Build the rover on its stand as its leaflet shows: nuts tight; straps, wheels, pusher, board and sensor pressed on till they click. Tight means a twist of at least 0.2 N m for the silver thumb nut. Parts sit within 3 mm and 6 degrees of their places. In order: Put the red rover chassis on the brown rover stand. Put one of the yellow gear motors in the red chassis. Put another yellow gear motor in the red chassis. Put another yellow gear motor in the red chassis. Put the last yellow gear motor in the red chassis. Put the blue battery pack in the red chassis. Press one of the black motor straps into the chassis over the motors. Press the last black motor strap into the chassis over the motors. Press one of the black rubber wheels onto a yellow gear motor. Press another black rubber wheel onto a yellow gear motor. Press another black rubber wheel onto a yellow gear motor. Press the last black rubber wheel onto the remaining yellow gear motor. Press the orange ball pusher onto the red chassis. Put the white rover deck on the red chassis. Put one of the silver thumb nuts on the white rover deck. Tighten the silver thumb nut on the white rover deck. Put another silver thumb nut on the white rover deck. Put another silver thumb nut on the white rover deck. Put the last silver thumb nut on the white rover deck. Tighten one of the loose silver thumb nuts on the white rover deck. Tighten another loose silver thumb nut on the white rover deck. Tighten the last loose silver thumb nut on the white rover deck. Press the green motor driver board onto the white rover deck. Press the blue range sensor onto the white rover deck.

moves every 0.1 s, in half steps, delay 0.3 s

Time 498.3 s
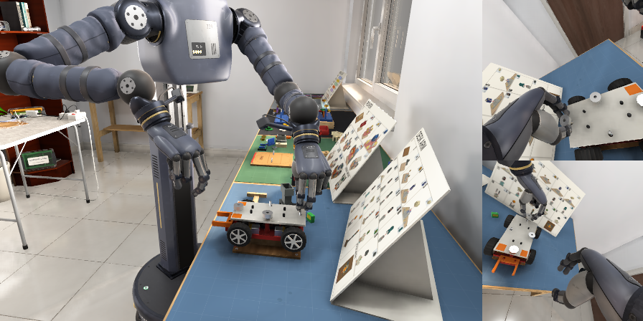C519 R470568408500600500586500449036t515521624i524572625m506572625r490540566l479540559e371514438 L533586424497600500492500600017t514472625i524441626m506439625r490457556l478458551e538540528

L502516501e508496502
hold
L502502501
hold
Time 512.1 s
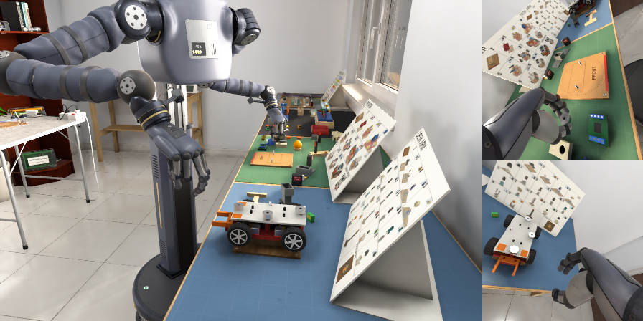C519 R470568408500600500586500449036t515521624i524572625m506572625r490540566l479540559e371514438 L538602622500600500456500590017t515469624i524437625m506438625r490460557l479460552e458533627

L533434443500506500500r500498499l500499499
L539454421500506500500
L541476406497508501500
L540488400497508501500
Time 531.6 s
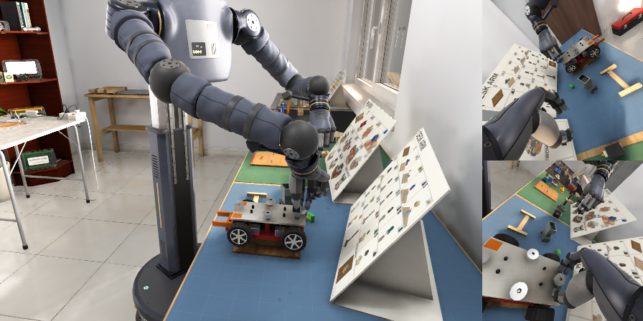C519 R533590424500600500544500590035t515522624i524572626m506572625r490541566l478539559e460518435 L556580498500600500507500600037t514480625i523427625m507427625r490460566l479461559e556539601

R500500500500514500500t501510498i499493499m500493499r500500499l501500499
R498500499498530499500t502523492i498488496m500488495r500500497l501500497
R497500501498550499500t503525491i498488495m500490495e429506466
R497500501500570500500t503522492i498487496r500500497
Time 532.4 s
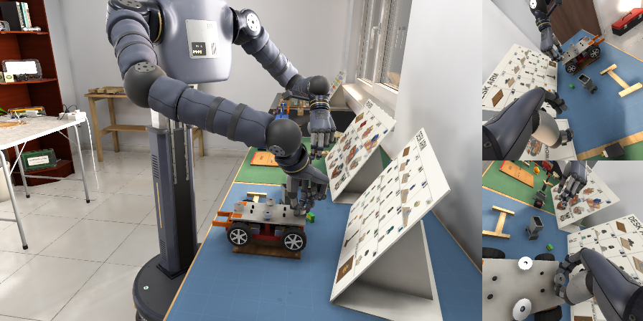C519 R533590424499600499575501566016t515531623i524563625m507562624r490540563l479539556e446520428 L556580498500600500507500600037t514480625i523427625m507427625r490460566l479461559e556539601

R499500502500562500500t503516495i498491497m500492497l500500498
R499502502500562500500t503514495m500493497r500501497l500500498
R500502504500562500500t503513496i498492497l500501498
R500502504499568502500t503512497m500494498
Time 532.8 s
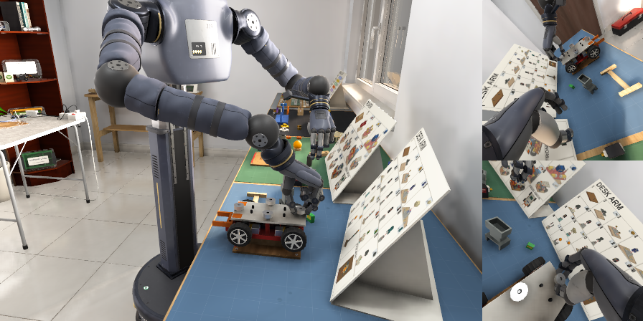C519 R533590424499600500599501512016t514532624i524563625m506563625r491540559l479540553e433518424 L556580498500600500507500600037t514480625i523427625m507427625r490460566l479461559e556539601

R502502501499580502500t503514496m500493498r499501499l500501499
R502502501497590501500t504516495i498491497m500492497
R502500501497596501500m500493497r499502499
R502500501500600500500
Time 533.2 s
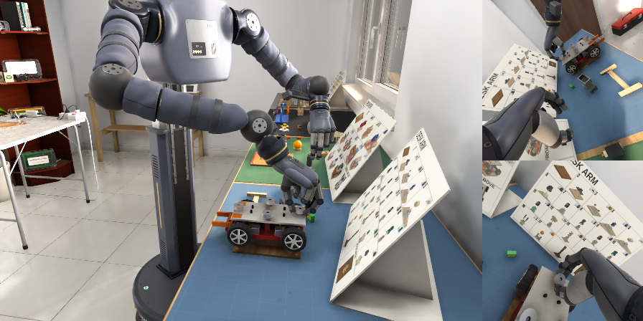C519 R533590424500600501595500470017t514531624i524563625m506563625r491541557l479541551e432521425 L556580498500600500507500600037t514480625i523427625m507427625r490460566l479461559e556539601

R503502502499600502500e571534548
R503502502499600502500t503517495
R503500502499602502500
R503500502499602502500e593504562
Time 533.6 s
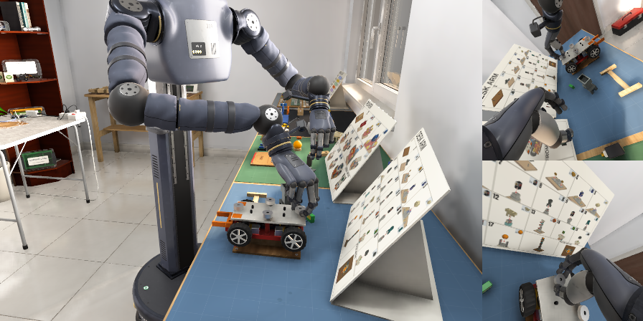C519 R533590424501600501553500415017t515530624i523562625m506562625r490543556l478542551e439531433 L556580498500600500507500600037t514480625i523427625m507427625r490460566l479461559e556539601

R504500500501600503500
R503500499501598503500
R503502502501590503500e590458548
R503502502501582503500e588436536
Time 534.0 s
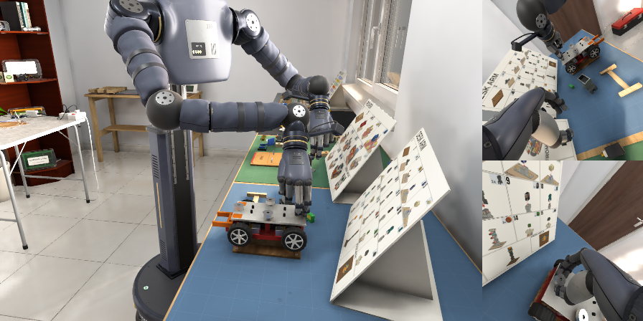C519 R533590424502600500481501402017t514531624i523562625m506562624r490543556l478542551e457535445 L556580498500600500507500600037t514480625i523427625m507427625r490460566l479461559e556539601

R502500501501556503500
R502500501501524503500
Rt506516495
hold
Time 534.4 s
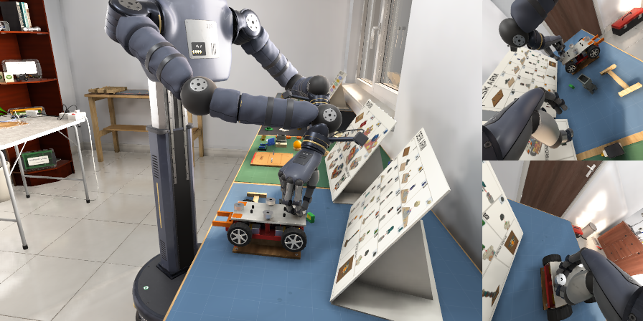C519 R533590424501600500423501436017t513531624i523562625m506563625r490543556l478542551e475527455 L556580498500600500507500600037t514480625i523427625m507427625r490460566l479461559e556539601

hold
hold
hold
R502500501
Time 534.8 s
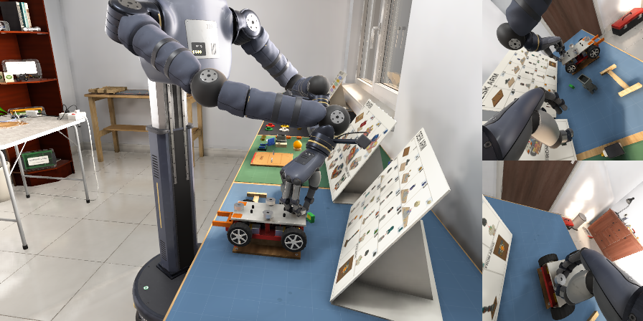C519 R533590424500600500417500444017t514531624i523563625m506563625r490543556l478542551e479524457 L556580498500600500507500600037t514480625i523427625m507427625r490460566l479461559e556539601

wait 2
Rt503511497i499494499m500494498
R502500501500498500500t501503500i500499500m500499500e498494492
R502498501500490500500t500499500i500501500m500501500e492496483
R502496501502478501500t500497500i500502500m500502500
R502498501502450501500t500496500i500503500m500503500
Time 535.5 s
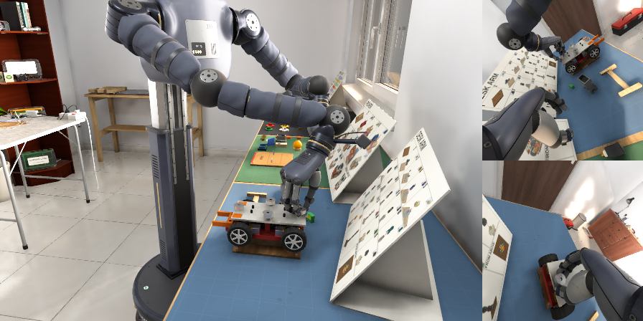C519 R533590424500600500417500444017t514531624i523563625m506563625r490543556l478542551e479524457 L556580498500600500507500600037t514480625i523427625m507427625r490460566l479461559e556539601

R499498502502422501500t500494500i500505500m500504500r500499501l500500501
R496500502502406501500t501493500i500506499m500507499r500498504l500499504
R496500502502400501500i500505500r500499503l500499503
R496500502500398500500m500503500r500499506l501498505e416492434
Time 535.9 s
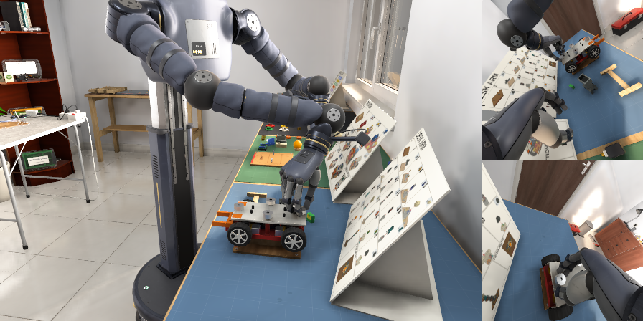C519 R534589424500600499436500424024t514528624i524567626m506568625r490543556l478542551e469528448 L556580498500600500507500600037t514480625i523427625m507427625r490460566l479461559e556539601

R497502501500398500500t500498500l500499503
R497500501503398499500r500500504l500500503
R498498499503398499500r500500502l500500502e424468448
R499498497501398498500r500500502
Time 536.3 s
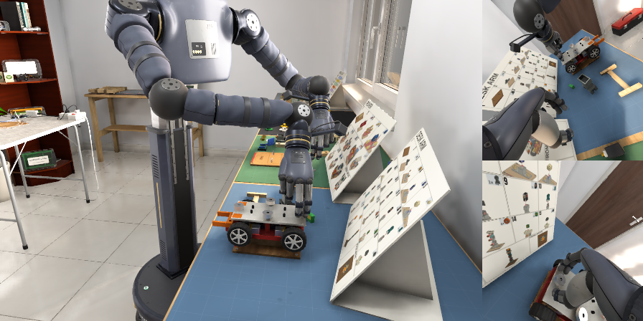C519 R533590425500600499506499400036t515522624i524572626m506573625r490541561l478540556e451527435 L556580498500600500507500600037t514480625i523427625m507427625r490460566l479461559e556539601

R499500497501398498500l501500501
R501498498501408498500r500500502l501500501e465454469
R501498498503420499500r500499501
R502498497503428499500r500499501
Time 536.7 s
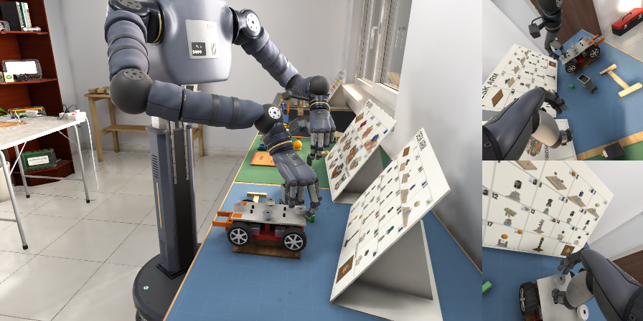C519 R533590425499600500567500426037t515521624i524573626m506573625r490541564l478540558e439522427 L556580498500600500507500600037t514480625i523427625m507427625r490460566l479461559e556539601

R501498494501438498500
R503496495501444498500
R503496495501448498500
R502498497500448500500
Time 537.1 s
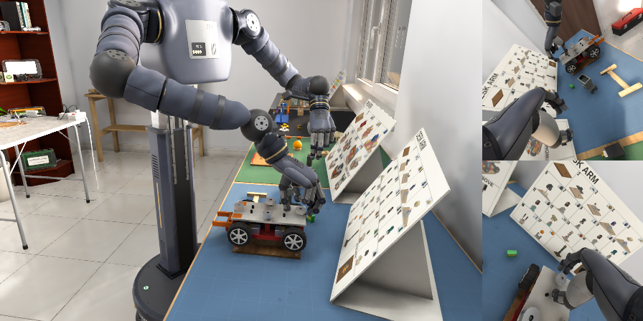C519 R532590425499600500599501487037t515521624i524573626m506573625r490540566l479540559e435511421 L556580498500600500507500600037t514480625i523427625m507427625r490460566l479461559e556539601

R501500498500442500500
R503498499500436500500e522548525
R502498501500434500500e537552532
R500502500500424500500
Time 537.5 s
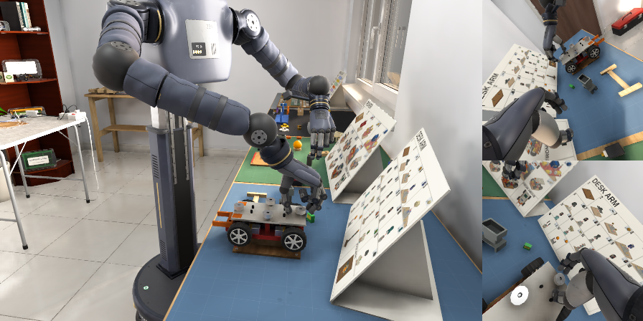C519 R533590424499600500596501527037t515521624i524573626m506573625r490540566l479540559e438512422 L556580498500600500507500600037t514480625i523427625m507427625r490460566l479461559e556539601

R501502498500412500500
R503500499500428500500
R502500501500456500500
R500502500500480500500
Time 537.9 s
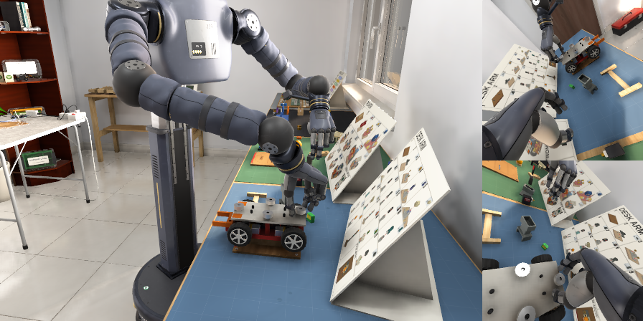C519 R533590424500600500574500567037t515521624i524573626m506573625r490540566l479540559e446519428 L556580498500600500507500600037t514480625i523427625m507427625r490460566l479461559e556539601

R498500499
hold
hold
hold
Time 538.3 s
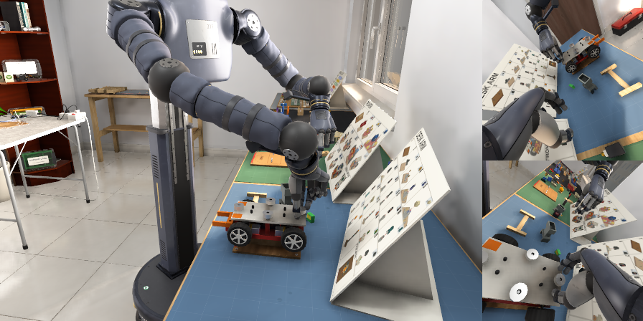C519 R533590424500600501544499590037t515521624i524573626m506573625r490540566l479540559e460518434 L556580498500600500507500600037t514480625i523427625m507427625r490460566l479461559e556539601

hold
hold
hold
hold
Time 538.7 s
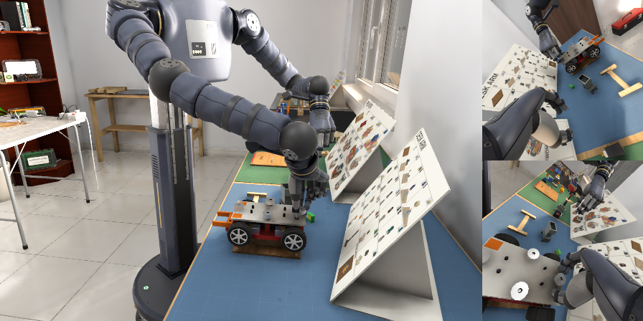C519 R533590424500600501544499590037t515521624i524573626m506573625r490540566l479540559e460518434 L556580498500600500507500600037t514480625i523427625m507427625r490460566l479461559e556539601

Rt500503500i500495500m500496500
R502500501499500502500t500511500i500489500m500488500
R500500500499502502500t500506500i500497500m500495500
Rt501509499i499495499m500497499r500500499
R498500499498506499500t502519494i499489496m500492496r500500497l500500498
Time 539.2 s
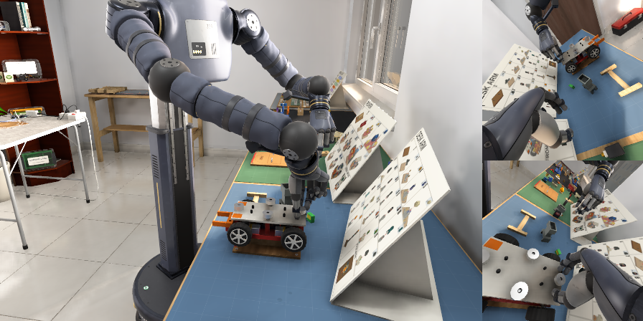C519 R533590424500600500544500590029t515524624i524568626m506568625r490540566l479540559e460518434 L556580498500600500507500600037t514480625i523427625m507427625r490460566l479461559e556539601

R500500500500514500500t503530488i498483494m499485494
R500500500500532500500t503525490i498485495m499488495r500500497l501500497
R500498500500550500500t503521492i498488496m500491496r500500497
R500498500501568498500t502519494i498489497m500493498l501501498e418504466
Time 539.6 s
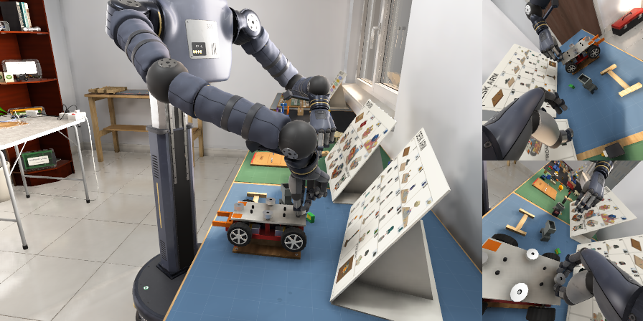C519 R533590424500600499548501588017t515531623i524564625m506564624r490540564l479540558e459518434 L556580498500600500507500600037t514480625i523427625m507427625r490460566l479461559e556539601

R500500500499582497500t502517494i498490497r500500497l500500498
R499500502498580499500t502516494m500494498l500500498
R499500502500570500500t502516495r500501497l500500498
R499500502503564499500t502517494m500493497r500501497l500501498
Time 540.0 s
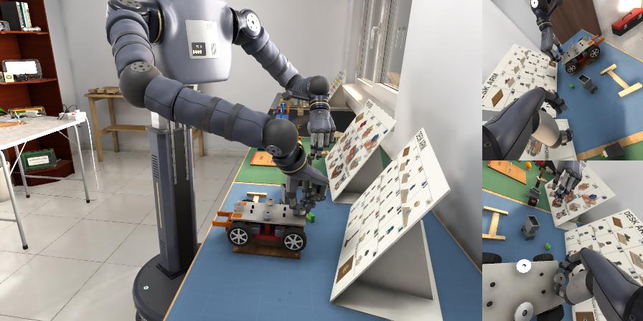C519 R533590424499600499584501554016t515532623i524564625m506563624r490540561l479540555e441519426 L556580498500600500507500600037t514480625i523427625m507427625r490460566l479461559e556540601

R501500503503562499500t502519494i498489497m500492497l500501498
R501500503500562500500t502517494i498490497m500493497r500501498e486506501
R501500503500562500500t502515496i499492498m500494498l500501499
R501502503500566500500t503518494i499490497m500493497r500501499
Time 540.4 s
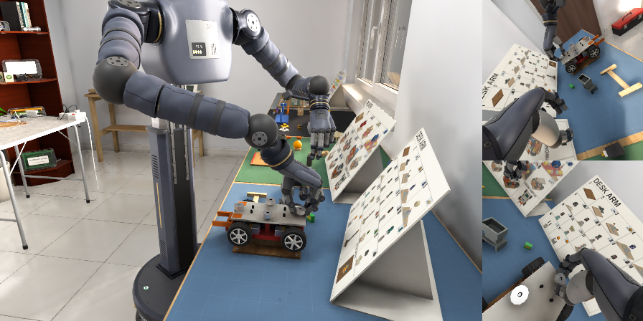C519 R533590424499600500600501507017t515531623i524563625m506563624r490541557l478541552e434516423 L556580498500600500507500600037t514480625i523427625m507427625r490460566l479461559e556540601

R501502503500576500500t504520493i498489497m499492497r500502499
R501500503500588500500i498490497
R502500501499596502500t504519494e542544535
R503502502499600502500
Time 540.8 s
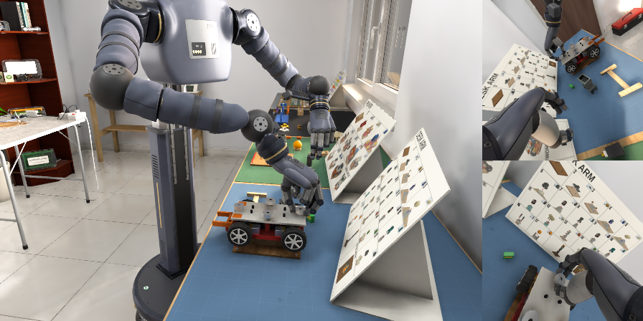C519 R533590424500600500590500457017t514531624i524563625m506563624r490542556l478542551e432523426 L556580498500600500507500600037t514480625i523427625m507427625r490460566l479461559e556539601

R504500500499602502500t503518494r499500500
R503500499501602503500e581526552
R503502499501602503500t503517494i499492497m501494497
R504500500499602502500
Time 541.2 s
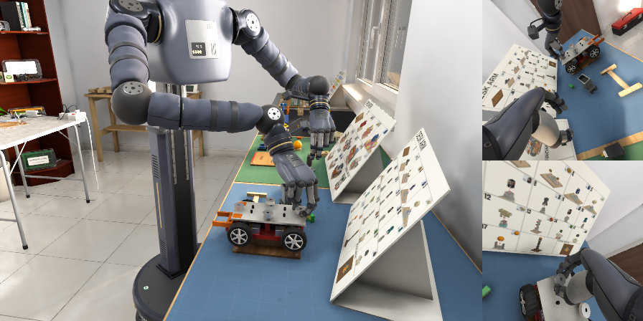C519 R533590425501600500547500412017t515531624i524563625m505563624r490543556l478542551e439530432 L556580498500600500507500600037t514480625i523427625m507427625r490460566l479461559e556540601

R503500502499602502500t504516495m500494498e592494564
R503500502501598503500t506518494
R503500502501590503500t506519494i498492498m500492497e589466554
R503502502502584501500t506520493i498490497m500490496e586446543
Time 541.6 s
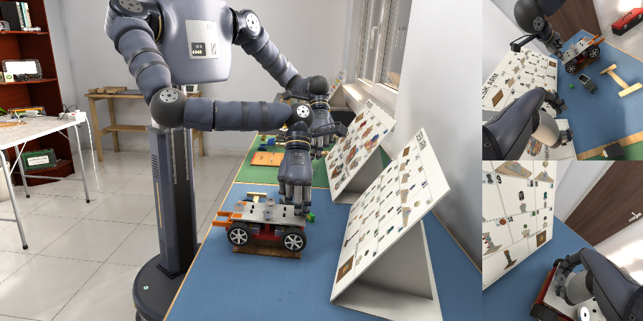C519 R533590424501600500464500407017t513531624i524562625m506563624r490543556l478542551e461534447 L556580498500600500507500600037t514480625i523427625m507427625r490460566l479461559e556539601

R502500501502560501500
R501500503502528501500
hold
hold
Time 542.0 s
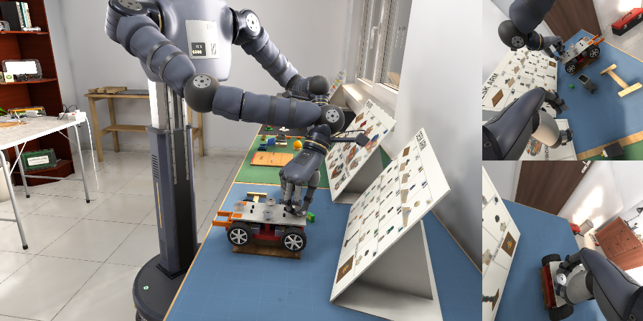C519 R534590424501600499419500442016t514532623i524563625m506564625r490543556l478542551e478525456 L556580499500600500507500600037t514480625i523427625m507427625r490460566l479461559e556539601

Rt506518494
hold
hold
Rt502509497i499494498m500495498e502492497
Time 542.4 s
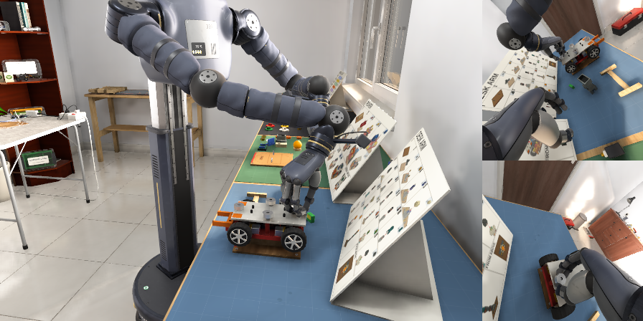C519 R534590424501600499417500444016t514532623i524563625m506564625r490543556l478542551e479525457 L556580498500600500507500600037t514480625i523427625m507427625r490460566l479461559e556539601

R502500501502498501500t499500500i500499500m500500501
R502498501502490501500t499499500i500501500m500502500
R502496501502478501500t500498500i500503500m500503500
R501498503503450502500t501497500i500504500m500503499
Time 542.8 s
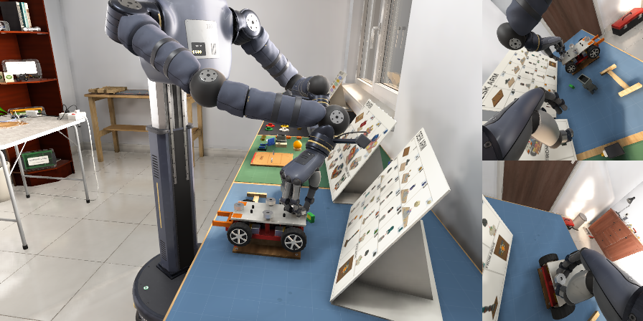C519 R534590424501600499417500444018t514531624i524564625m506564625r490543556l478542551e479524456 L556580498500600500507500600037t514480625i523427625m507427625r490460566l479461559e556539601

R498500503503422502500t501492501i500508500m500506500r500499502l500499501e430522443
R495502504502408501500m500506500r501497503l500500503
R494500501502402501500t500494500r500498506l501498505
R496500502502398501500t500497500m500501500r500499504l501499503e414492433
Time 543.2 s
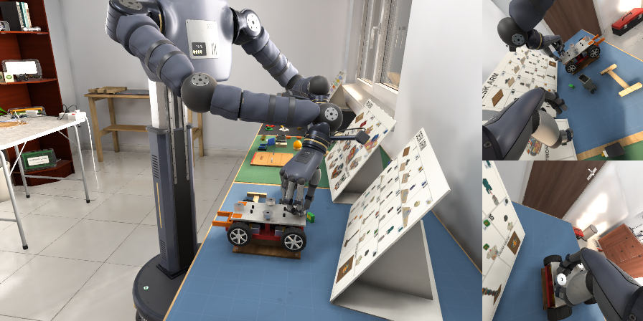C519 R534590424500600500436500423024t515529624i524567625m506569625r490543556l478542551e473527452 L556580498500600500507500600037t514480625i523427625m507427625r490460566l479461559e556539601

R496502502501398498500r500500503l501498504
R497500501501398498500r500500502
R498498499502398501500r500500502l501499503e425466450
R499498497503398499500r500500502l500500502
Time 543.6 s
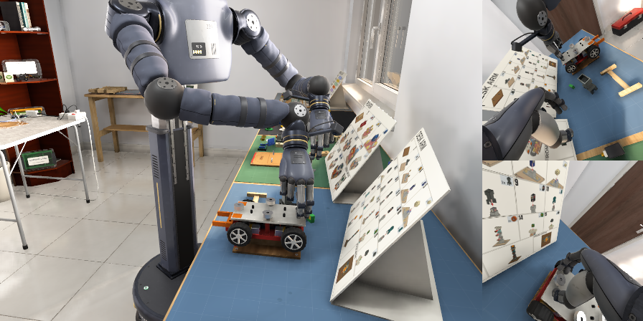C519 R533590425500600500515500401037t515521624i524573625m506574625r490540562l479540556e451527435 L556580498500600500507500600037t514480625i523427625m507427625r490460566l479461559e556540601

R501500498501398498500r500500502e444456461
R501498498501408498500r500500502 L500500500
R501496498503420499500
R502498497503428499500r500500501
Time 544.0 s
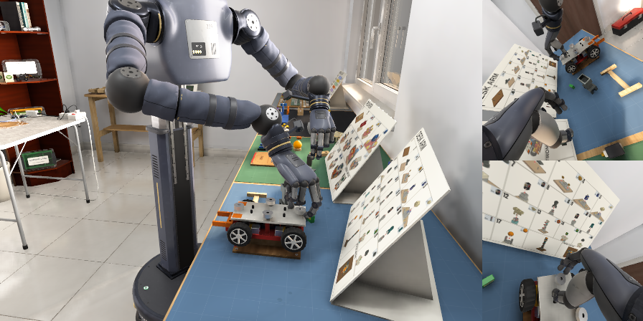C519 R533590425499600500580501441037t515521624i524573625m506573625r490540564l479539559e436519425 L556580498500600500507500600037t514480625i523427625m507427625r490460566l479461559e556540601

R501498494501436498500
R503496495501444498500
R503496495501448498500
R502498497501448498500
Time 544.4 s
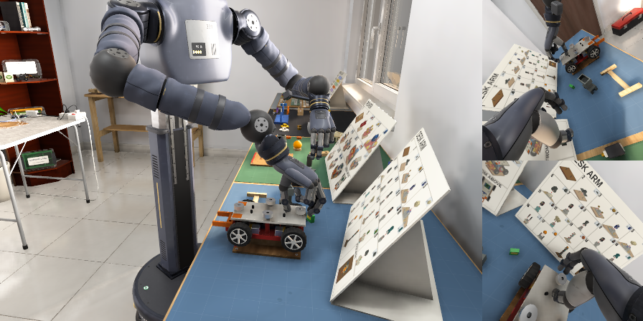C519 R532590425499600499600501493037t515521624i524573625m506573625r490540566l478539559e435511421 L556580498500600500507500600037t514480625i523427625m507427625r490460566l479461559e556540601

R502498497500444500500
R503498499500438500500e525546525
R502500501500432500500e538552533
R500502500500422500500
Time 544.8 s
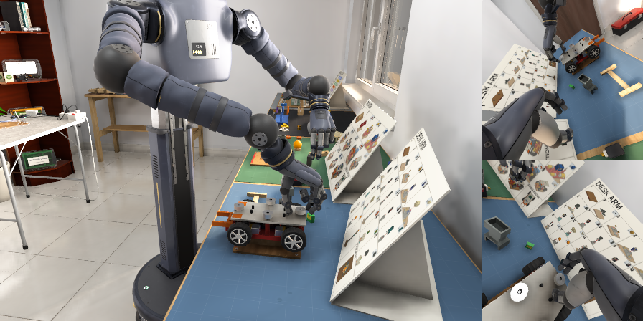C519 R533590424499600499596501527037t515521624i524573625m506573625r490540566l478539559e437511422 L556580498500600500507500600037t514480625i523427625m507427625r490460566l479461559e556540601

R501500498500412500500
R502500501500428500500
R503502502500458500500
R500502500499480502500
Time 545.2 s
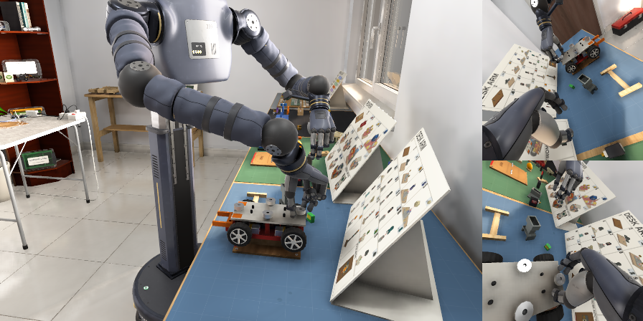C519 R533590424500600500568500573037t515521624i524573625m506573625r490540566l478539559e446519428 L556580498500600500507500600037t514480625i523427625m507427625r490460566l479461559e556539601

hold
hold
hold
hold
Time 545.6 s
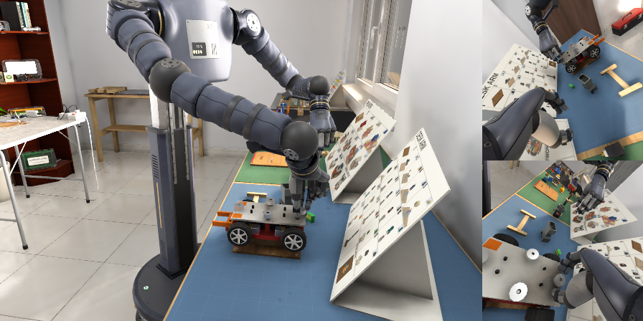C519 R533590424500600500544500590037t515521624i524573625m506573625r490540566l478539559e460518434 L556580498500600500507500600037t514480625i523427625m507427625r490460566l479461559e556539601

hold
hold
Rt500504500i500495500m501496500
R498500499500502500500t500511500i500488500m501488500
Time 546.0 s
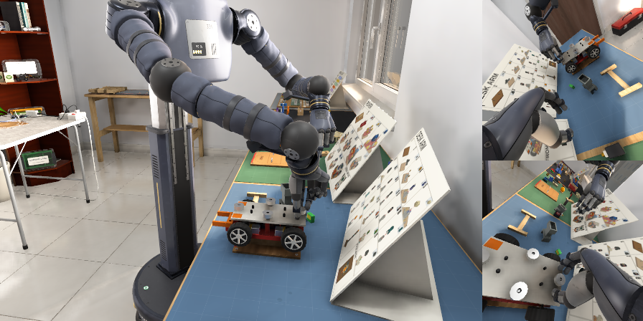C519 R533590424500600500544500590037t515521624i524573625m506573625r490540566l478539559e460518434 L556580498500600500507500600037t514480625i523427625m507427625r490460566l479461559e556539601

Rt501508499i499496499m500497499
R500500500500502500500t500501500i500497500m500498500
R500500500500506500500t500502500i500499500m500498500
R500500500501514498500t501512496i499492498m500492498r500500499l500500499
R500500500498532499500t502525491i498486496m499487495r500500497l501500497
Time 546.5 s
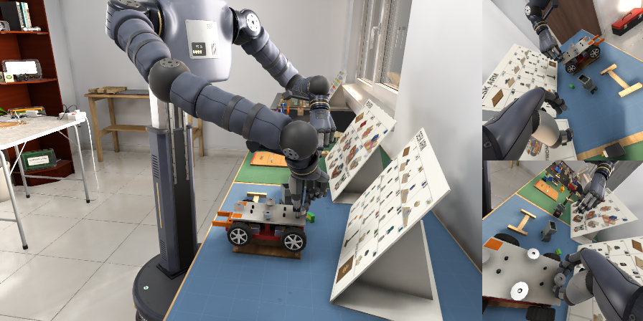C519 R533590424499600500545500589021t515529624i524565625m507566625r490540566l478539559e460518434 L556580498500600500507500600037t514480625i523427625m507427625r490460566l479461559e556539601

R498500499498550499500t504530488i498484495m499486494
R498498499500568500500t503527489r500500497l501501497e419502467
R500498500500582500500t503526490i497486495r500500497l501501498
R499500502501580498500t503523491i497487495m500489495l500500498
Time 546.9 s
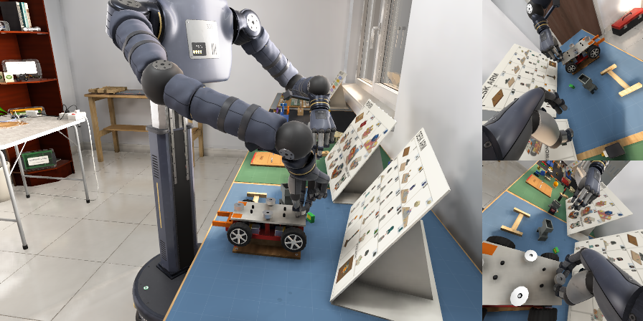C519 R533590424499600499556501583017t515531623i524564625m506563624r490540565l479539558e454519432 L556580498500600500507500600037t514480625i523427625m507427625r490460566l479461559e556539601

R499498502501568498500t503520492i497488496m500491496r500500497l500500498
R499500502500562500500t502518494i498490497m500492497l500500498
R499500502500560500500t502517494m499492497r500501497l500501498
R499500502500560500500t502516495i498491497m499493498l500501498
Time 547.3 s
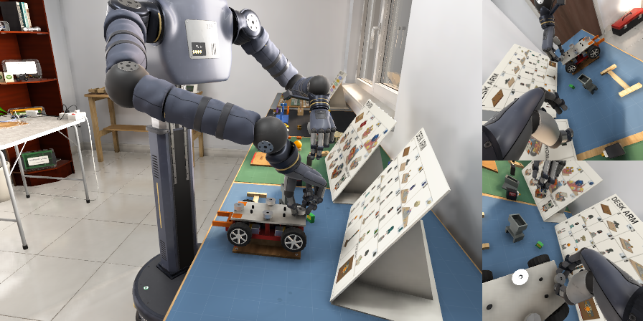C519 R533590424499600499591501541016t515532624i524563625m506563624r490540561l479540555e438519425 L556580498500600500507500600037t514480625i523427625m507427625r490460566l479461559e556539601

R501500503500562500500t502515495
R501500503500566500500r500501499l500501499
R501500503500576500500l500501499
R502500501500588500500t503516495m500492497r499501499
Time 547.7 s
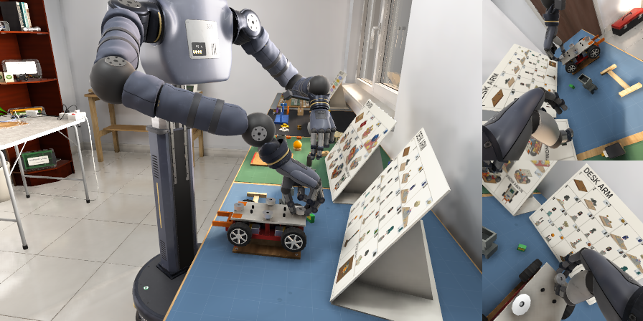C519 R533590424499600500600501491017t515531624i524563625m506563625r490541558l479541552e433518424 L556580498500600500507500600037t514480625i523427625m507427625r490460566l479461559e556539601

R502500501500596500500t503517495r499501499
R502500501499600502500
R502500501499600502500r500501499
R502500501499600502500e579526551
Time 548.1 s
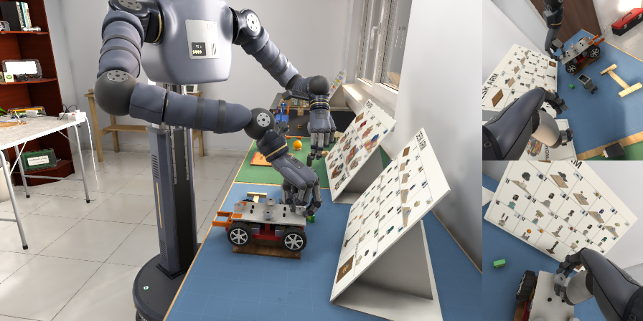C519 R533590424500600501583500444017t514531624i524563625m506563625r490542557l478542551e434525427 L556580498500600500507500600037t514480625i523427625m507427625r490460566l479461559e556539601

R502500501499602502500m500493497
R503500502501602503500
R503500502501600503500
R503500502501598503500e593482562
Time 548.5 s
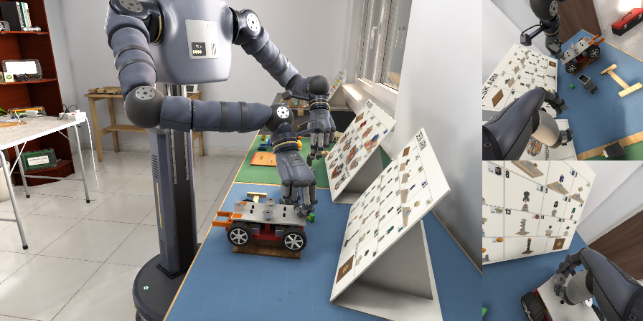C519 R533590424501600500513500401017t514531624i523563625m506563625r490543556l478542551e451534440 L556580498500600500507500600037t514480625i523427625m507427625r490460566l479461559e556539601

R503500502501592503500e592458549
R503502502501586503500e585438541
R502500501502564501500t505516495i499492498
R501498503502530501500
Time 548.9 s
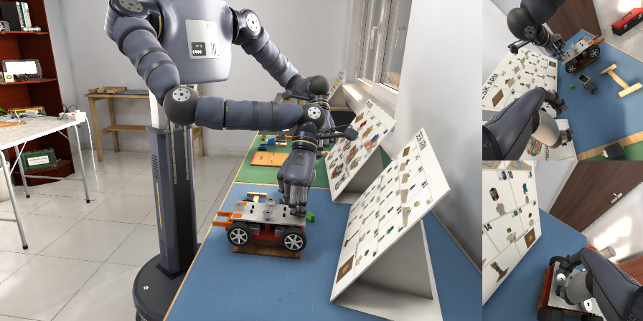C519 R533590424501600500450500413017t513531624i523562625m506563625r490543556l478542551e466533450 L556580498500600500507500600037t514480625i523427625m507427625r490460566l479461559e556539601

R501500503502508501500
hold
Rt504514495
hold
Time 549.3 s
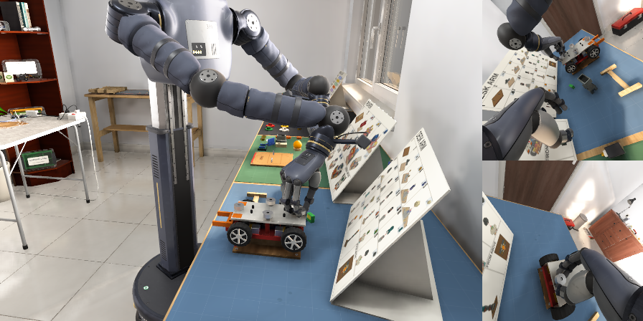C519 R534590424500600500417500444017t514532624i524563625m506564625r490543556l478542551e479525457 L556580498500600500507500600037t514480625i523427625m507427625r490460566l479461559e556540601

hold
Ri498491497
Rt504516495i498490497m500491496
hold
hold
